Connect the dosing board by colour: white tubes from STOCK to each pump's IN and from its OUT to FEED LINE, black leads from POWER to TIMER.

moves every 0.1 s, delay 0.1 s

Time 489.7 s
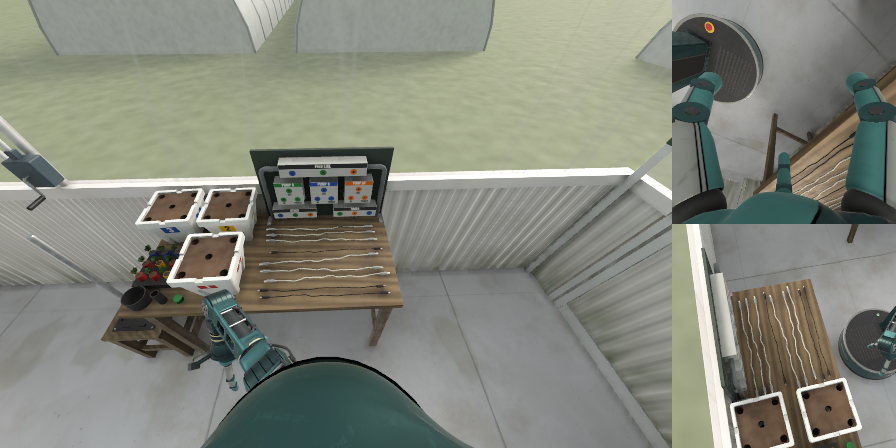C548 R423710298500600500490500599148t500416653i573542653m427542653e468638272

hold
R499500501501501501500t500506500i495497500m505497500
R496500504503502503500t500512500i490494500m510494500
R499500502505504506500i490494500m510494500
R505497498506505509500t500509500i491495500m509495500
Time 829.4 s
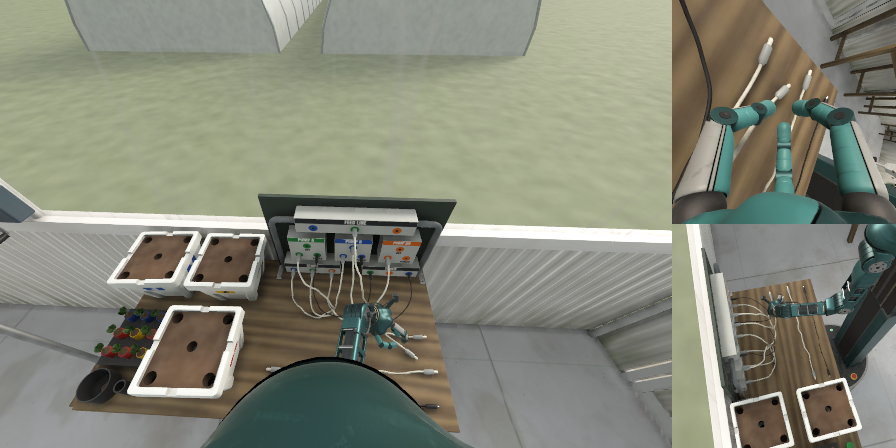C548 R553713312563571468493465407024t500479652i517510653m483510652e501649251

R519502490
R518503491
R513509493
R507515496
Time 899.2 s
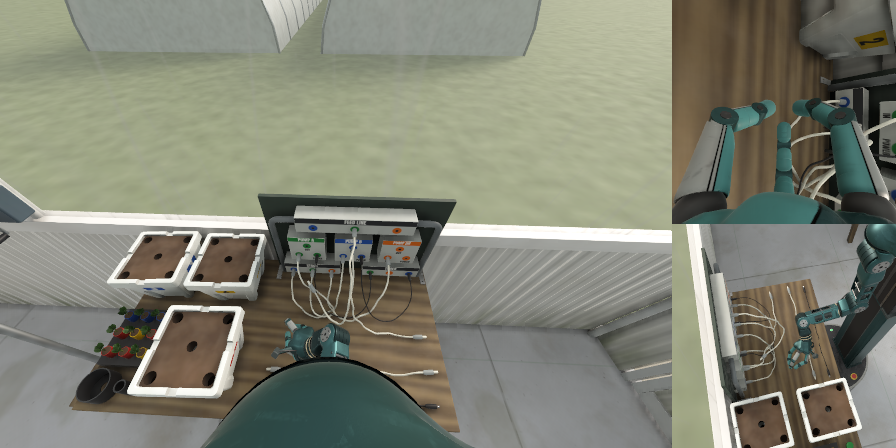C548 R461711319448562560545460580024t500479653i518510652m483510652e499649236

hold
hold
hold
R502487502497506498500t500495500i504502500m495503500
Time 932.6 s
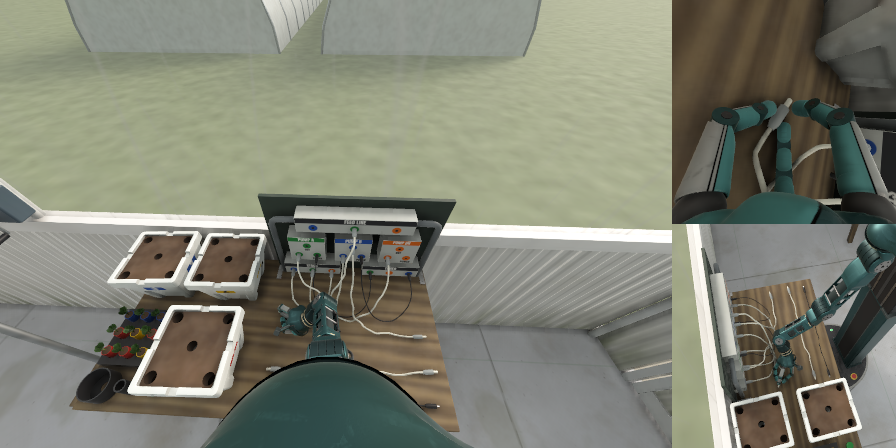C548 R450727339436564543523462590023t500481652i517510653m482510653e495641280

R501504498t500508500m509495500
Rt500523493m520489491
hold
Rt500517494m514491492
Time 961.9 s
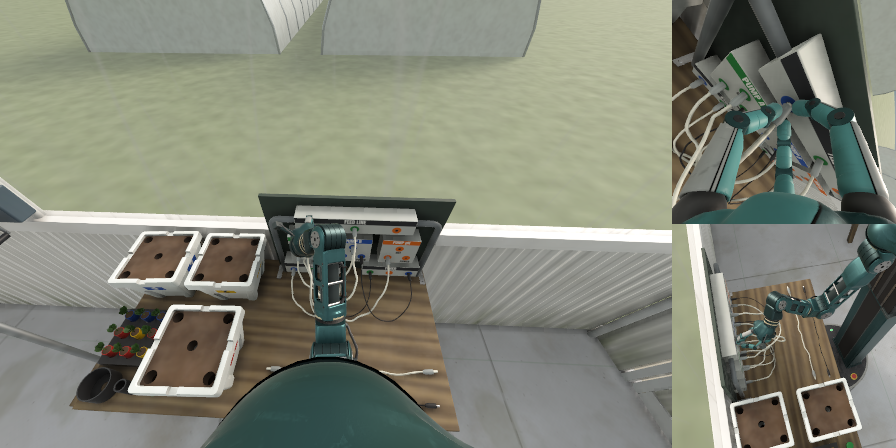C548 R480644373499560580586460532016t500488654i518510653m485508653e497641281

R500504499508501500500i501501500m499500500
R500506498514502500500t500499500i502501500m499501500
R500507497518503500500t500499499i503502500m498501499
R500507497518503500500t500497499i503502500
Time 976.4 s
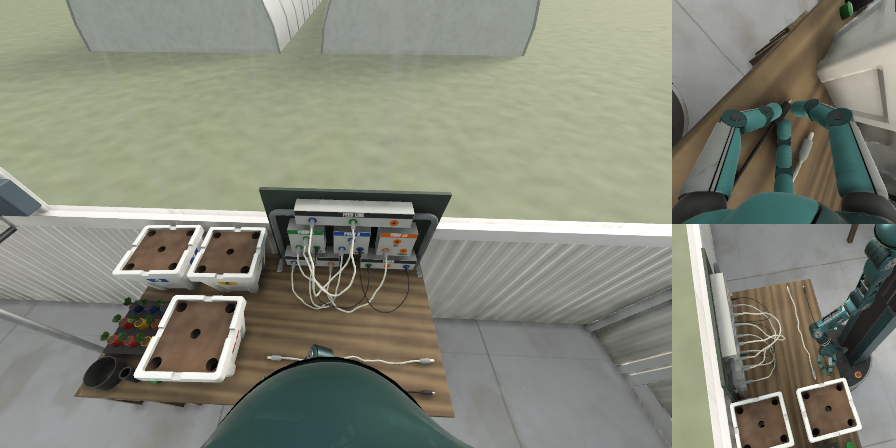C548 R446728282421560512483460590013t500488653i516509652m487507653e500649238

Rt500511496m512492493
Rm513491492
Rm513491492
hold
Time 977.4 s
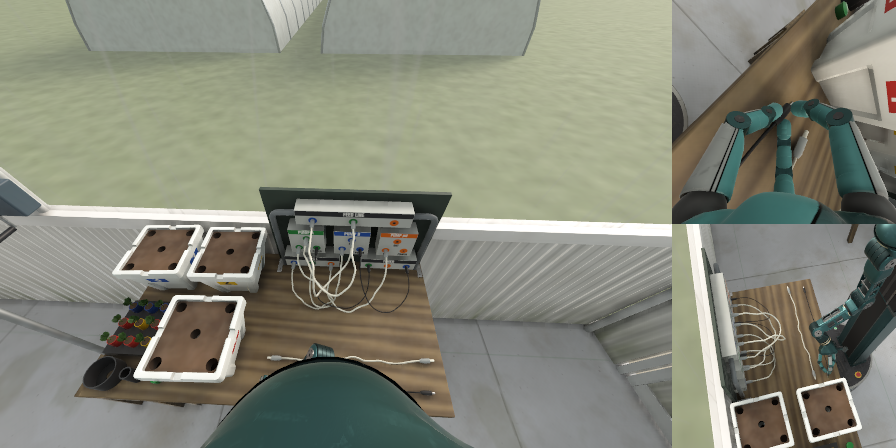C548 R446724283421560513485461591013t500489654i516509652m487508653e500649235

R503454516499510507500
R504454518499510507500
R504454519499510508500
R503454520499511508500
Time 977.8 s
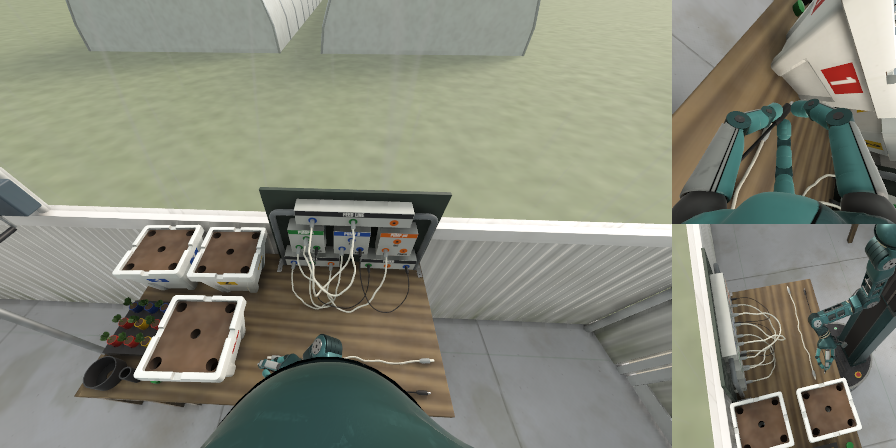C548 R447704290419553523501461592013t500489654i516509652m487508653e500648230

R503454520499512508500
R504455520500512508500
R504455520500512508500
R504455520500512508500
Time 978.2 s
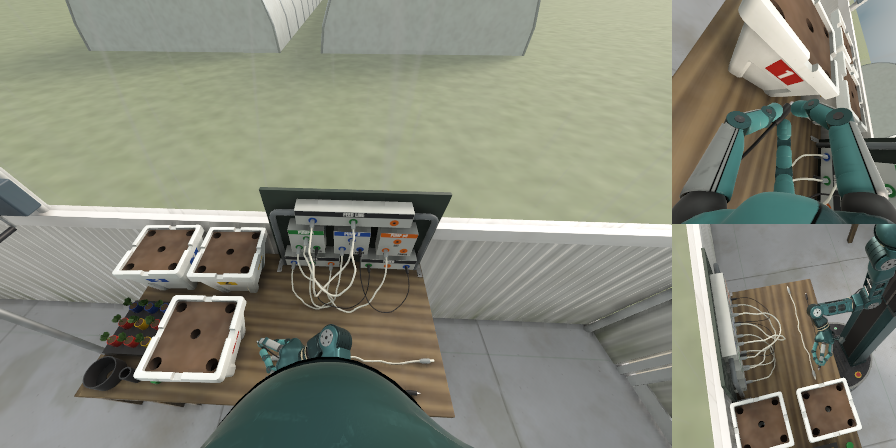C548 R449684299418545537521464591013t500489654i516509652m487508653e498648228

R503455521501512508500
R503455521502513509500
R504456521502513509500
R504457520502512508500
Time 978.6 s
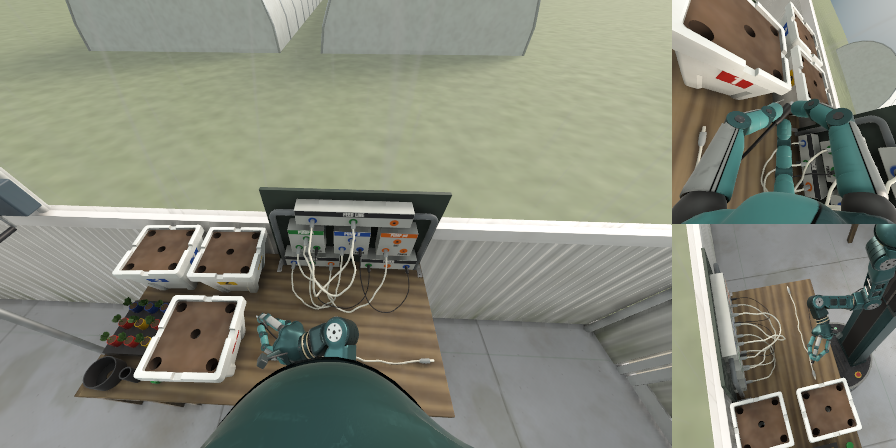C548 R451664309422535552542467584013t500489654i516509652m487508653e497648228

R503463517502511507500
R502472513502509505500
R501485507
R500495503
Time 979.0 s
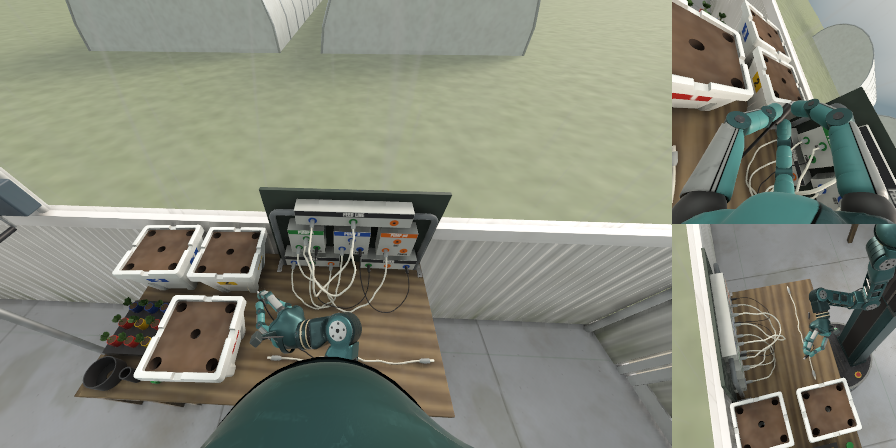C548 R452647316429526565558470576013t500489654i516509652m487508653e497648230

R500500501500500501500
hold
R500500499
hold
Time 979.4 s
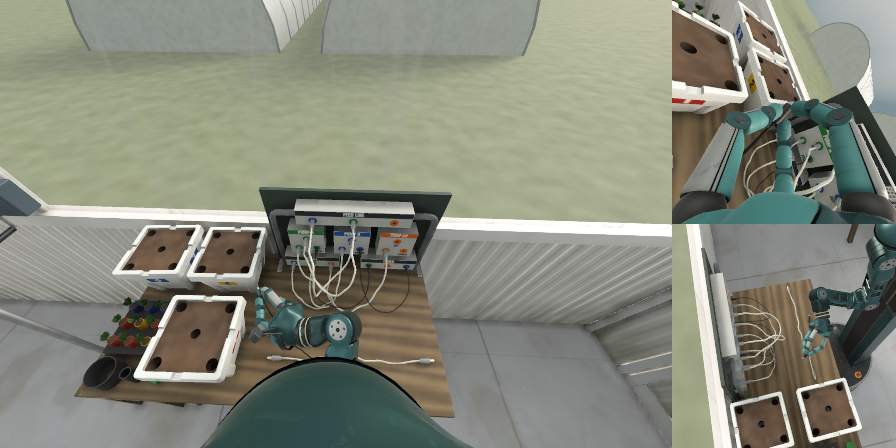C548 R452646317429525566559470575013t500489654i516509652m487508653e497649231

R500501500
R500506500e500505499
R500512500e500512499
R500518500e500518500
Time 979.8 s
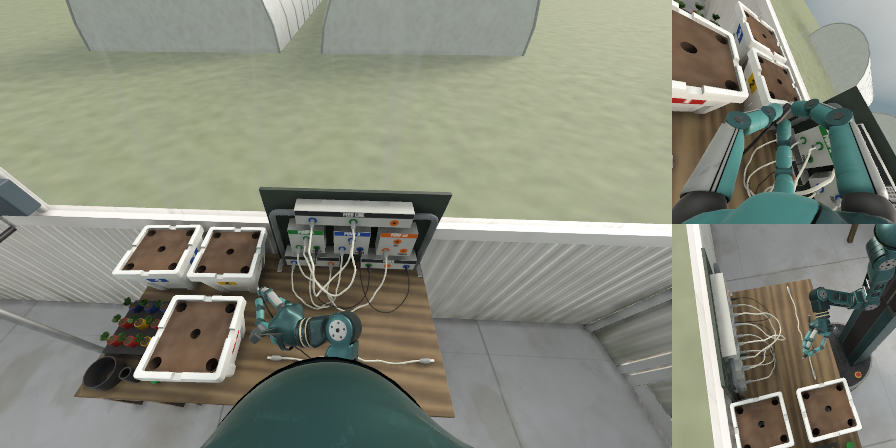C548 R452646317429525566559470575013t500489654i516509652m487508653e497649230

R500523500e500520499
R500526500e500520498
R500523500e500520499
R500519500e500520500
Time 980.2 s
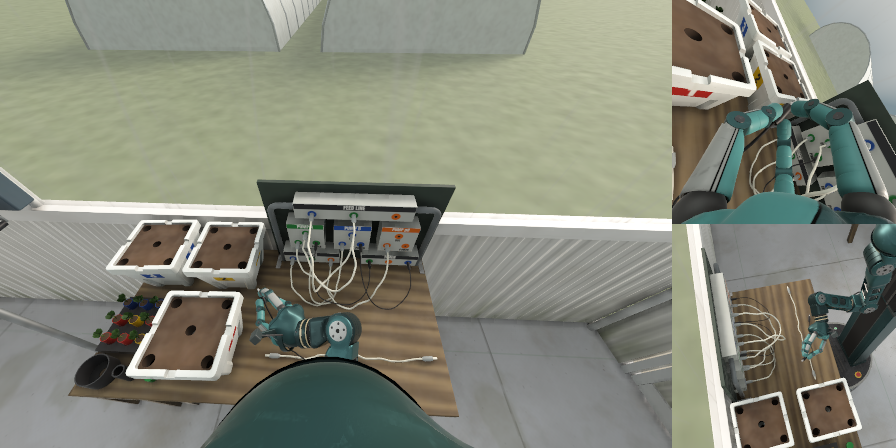C548 R452648317429525566559470575013t500489654i516509652m487508653e497648230

R500519500e500520500
R500520500e500520500
R500519500e500520500
R500519500e500520500
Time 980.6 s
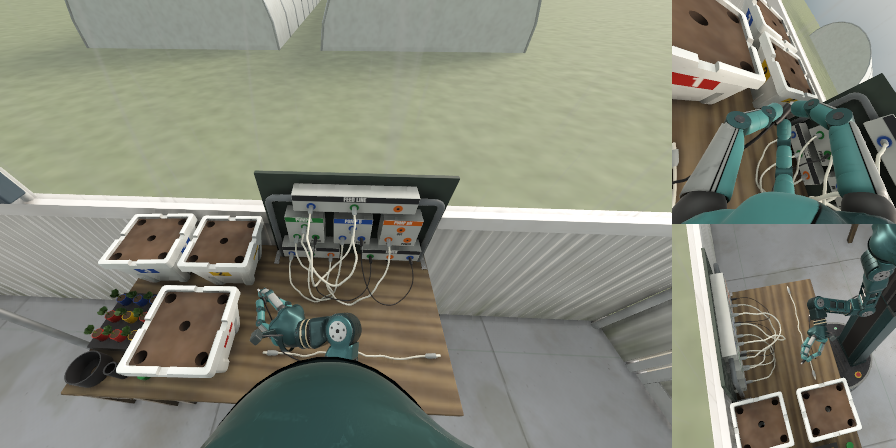C548 R452648317429525566559470575013t500489654i516509652m487508653e497648230

R500519500e500520500
R500519500e500520500
R500519500e500520500
R500518500e500520501
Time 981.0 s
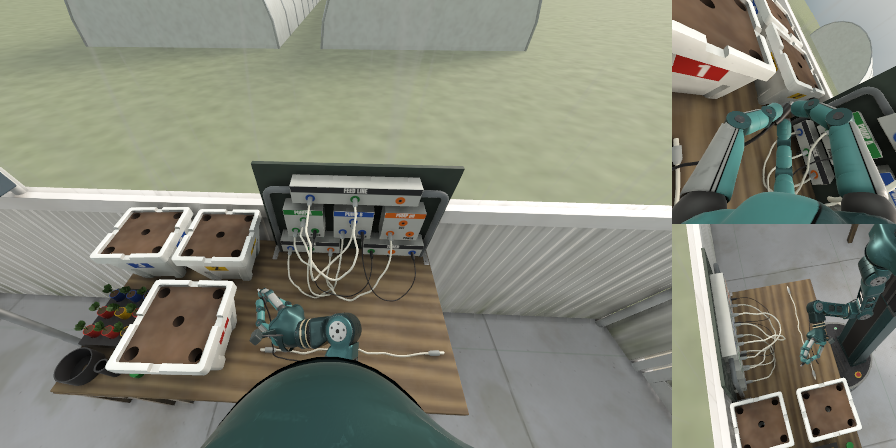C548 R452648317429525566559470575013t500489654i516509652m487508653e497648230

R500515500e500520502
R500509500e500515502
hold
hold
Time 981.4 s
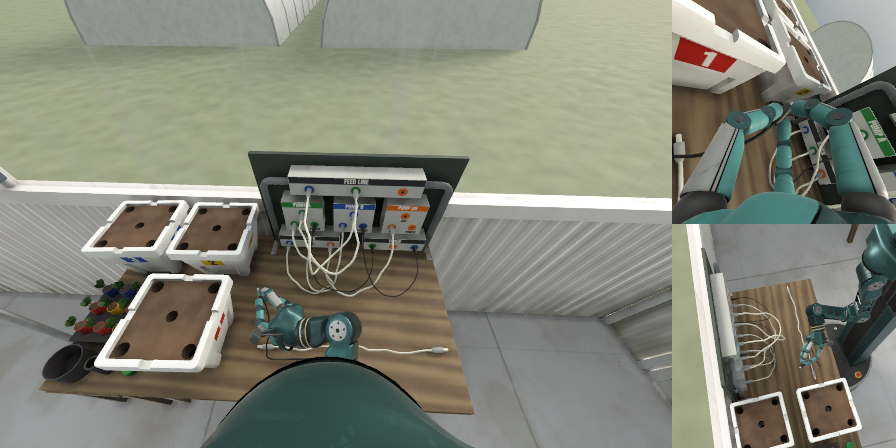C548 R452646317429525566559470575013t500489654i516509652m487508653e497648230

hold
R500501500
hold
R503498501500501500500
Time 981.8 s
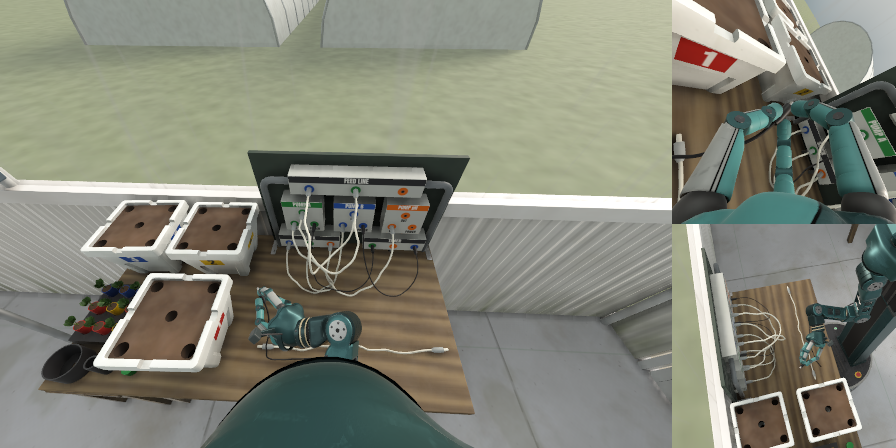C548 R452646317429525566559470575013t500489654i516509652m487508653e497648230

R512492503501503502500
R523485505502506504500
R533478508502510506500
R540475510502512506500
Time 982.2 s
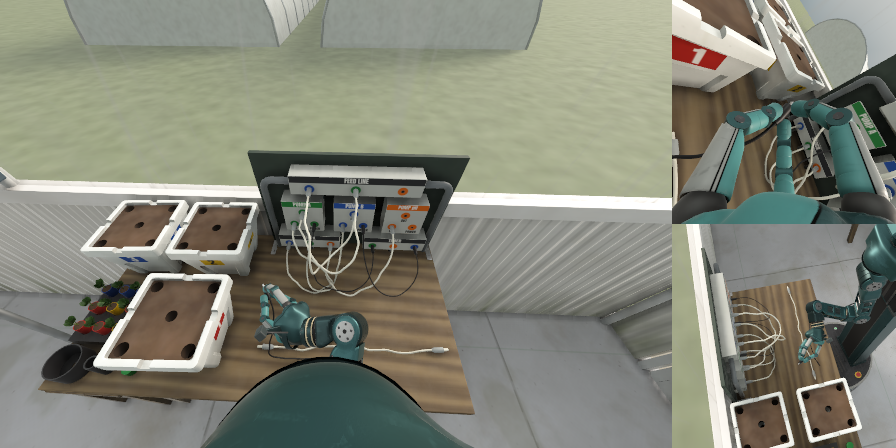C548 R458643318432522570564471572013t500489654i516509652m487508653e496649231

R544475511502513506500
R545477512502513505500
R546479513502513504500
R547482513501514503500
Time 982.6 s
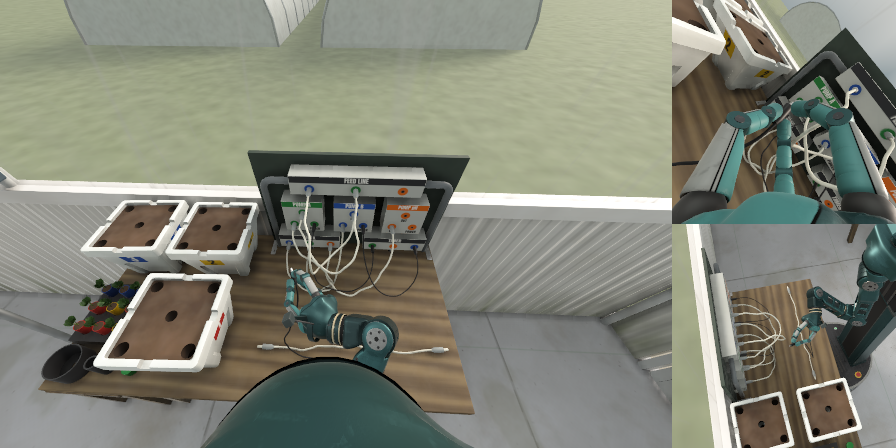C548 R477632323444515582578476557013t500489654i516509652m487508653e494649235

R548485514501514502500
R549488514501514501500
R549493515499514500500
R549498516498513499500
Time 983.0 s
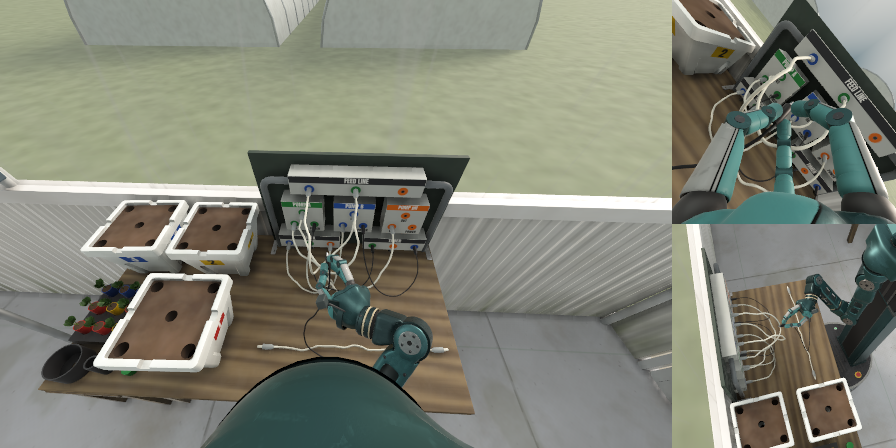C548 R499625330462512592589477540013t500489654i516509652m487508653e499649243

R549502517497513498500
R548506518496512497500
R546511520494511497500
R544517521492510496500
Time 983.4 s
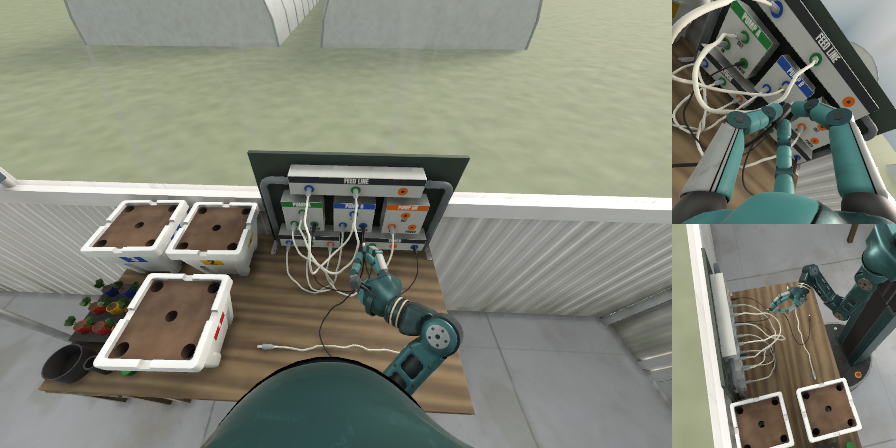C548 R521625337480517596594476524013t500489654i516509652m487508653e508649251

R542522521491508496500
R538526522490506496500
R533532523488504496500
R528536524488502497500
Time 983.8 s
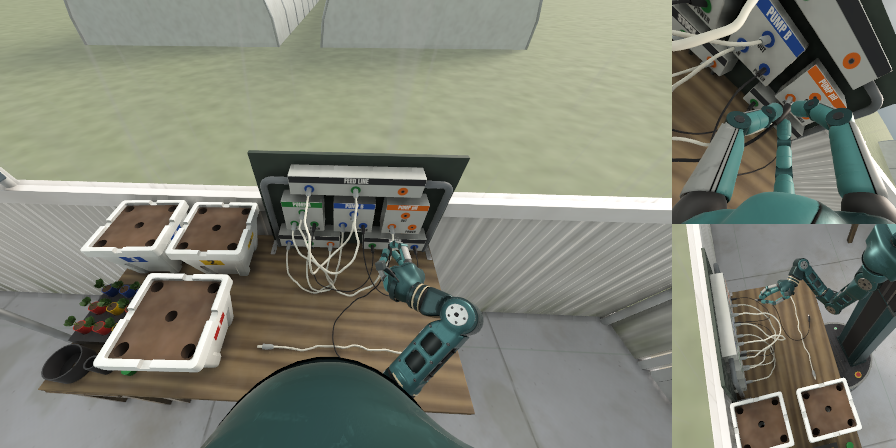C548 R540635347493530595595474516013t500489654i516509652m487508653e517646258

R523540524488500497500
R518542524488499498500
R513543524489497499500
R509543524491496499500
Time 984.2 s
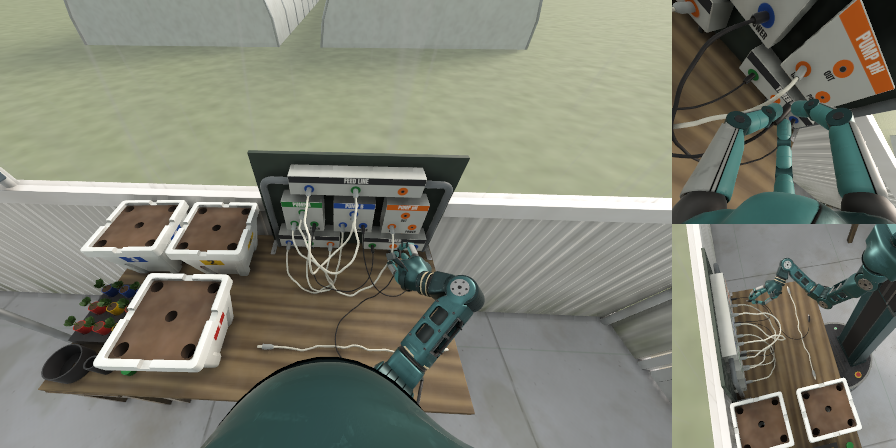C548 R551653357494547588594473521013t500489654i516509652m487508653e525642268

R506540525492496499500
R504535523493496499500
R502528520
R501520517498499500500
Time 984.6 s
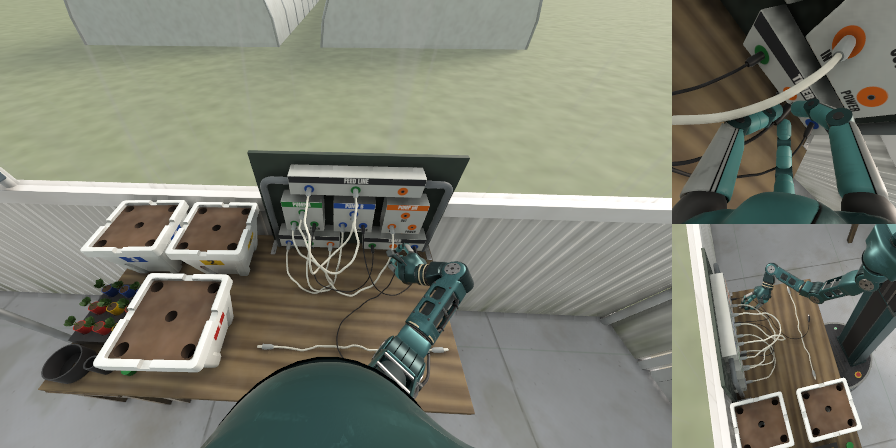C548 R554671368489557581592475530013t500489654i516509652m487508653e531635278

R500512511498499500500
R500506506
R500503503
hold
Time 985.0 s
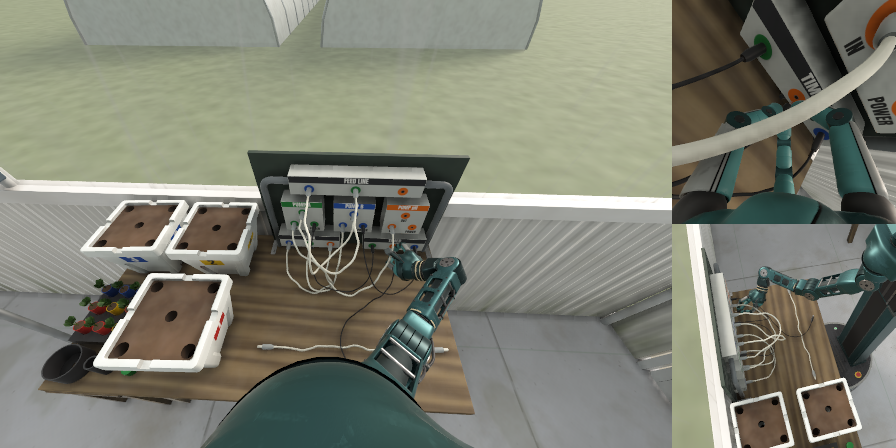C548 R554677373488559580592476532013t500489654i516509652m487508653e534630284

hold
hold
hold
R500500501505500500500
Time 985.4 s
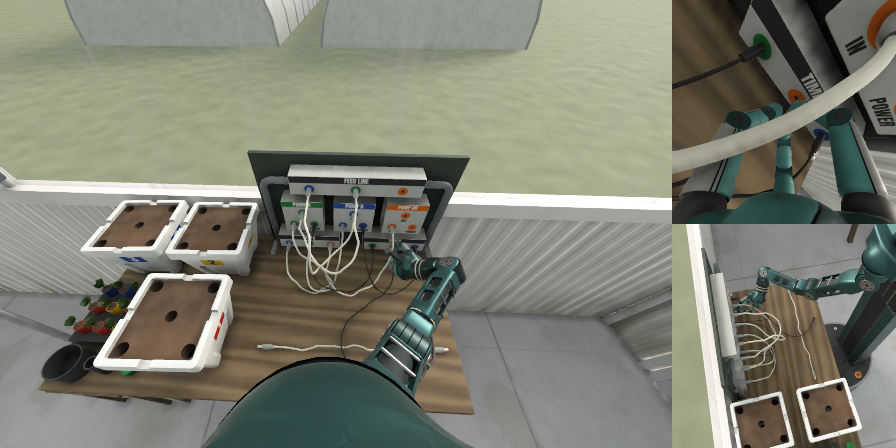C548 R554677374488559580592476532013t500489654i516509652m487508653e534630284

R499501502509500500500
R499501501507500500500
hold
hold
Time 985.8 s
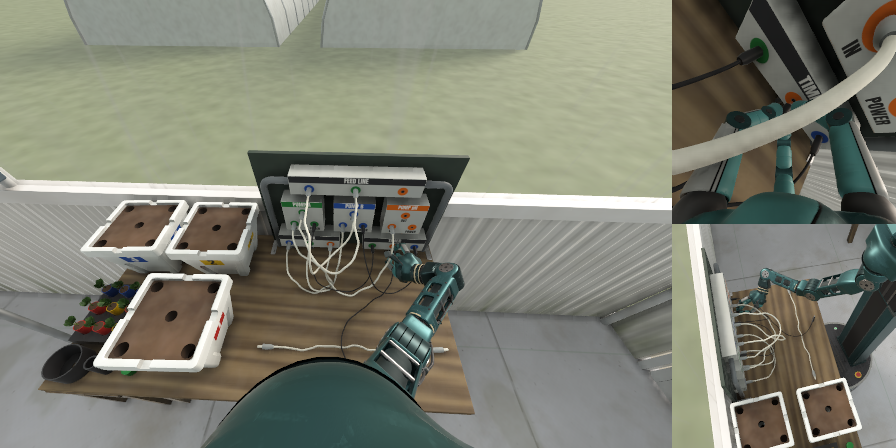C548 R554677375488552585591473530013t500489654i516509652m487508653e534631283

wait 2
R501499501498499500500
R501499502495498500500
R500499503
R500499503
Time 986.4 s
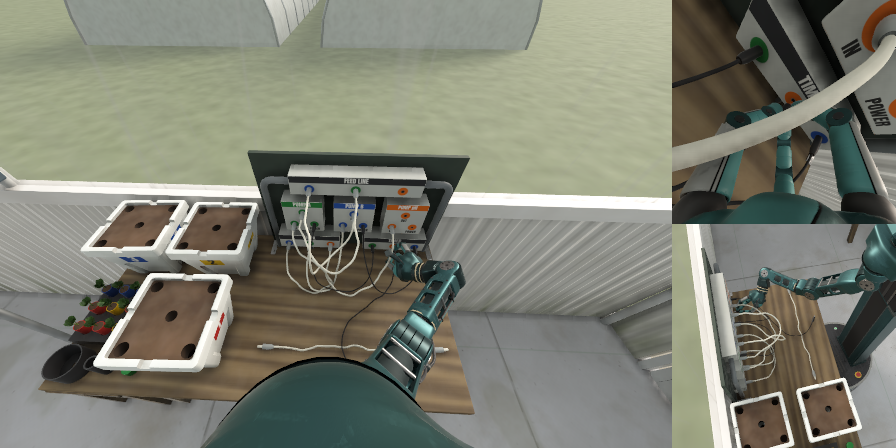C548 R554677375487555583591474532013t500489654i516509652m487508653e535630284

R500500503
R500500503
R500500503
R500500503
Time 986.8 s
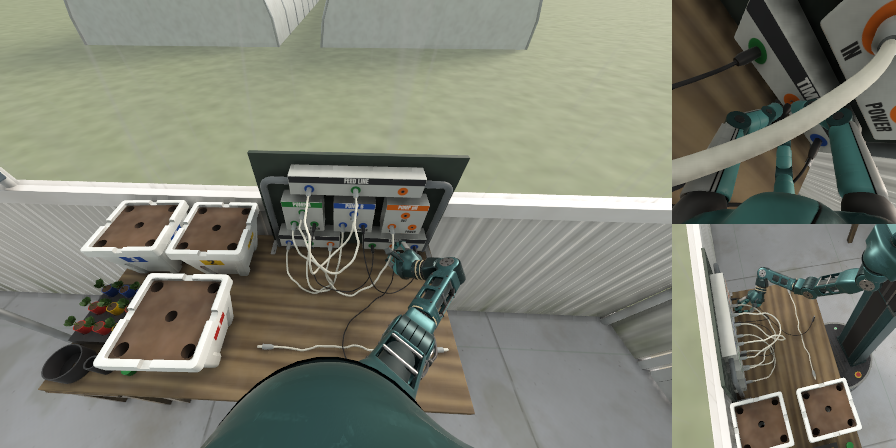C548 R554677376486555582591474533013t500489654i516509652m487508653e536628286

hold
hold
hold
R500499503
R501499505
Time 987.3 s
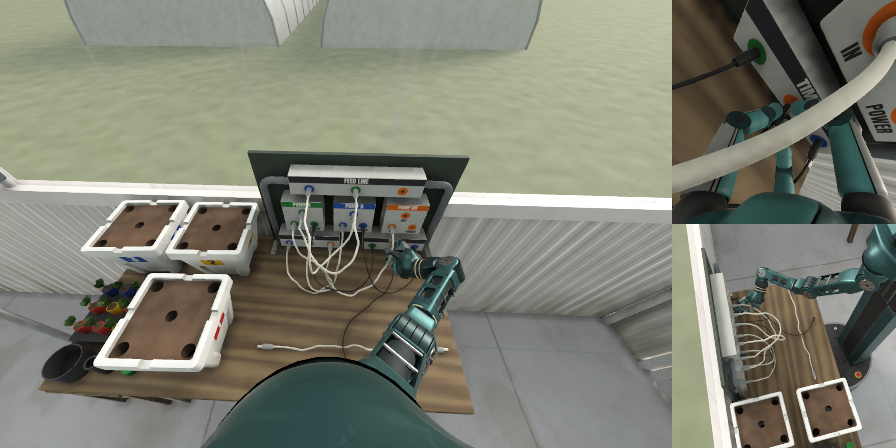C548 R554677377486556582591474533013t500489654i516509652m487508653e536628286

R501499507
R500499508
hold
hold
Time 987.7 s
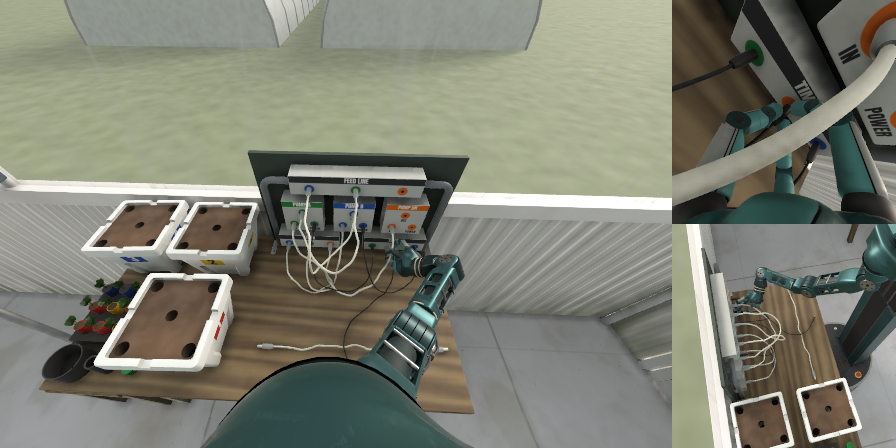C548 R554677378486556582591475533013t500489654i516509652m487508652e536627288

R501499505
hold
hold
R500500502t500506498m507496497
